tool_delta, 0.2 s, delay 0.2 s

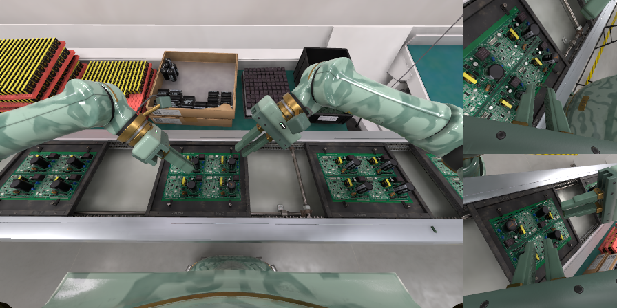R 29 310 214, -71 67 -24, -71 -66 25, 13. L -112 344 185, 63 75 -20, 37 -52 -77, 15. Base. Head 0 57. Camera 496, 0 84 54, 100 0 0

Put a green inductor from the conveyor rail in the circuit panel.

R499500506500499500500 L576521548491509547490 B500500500
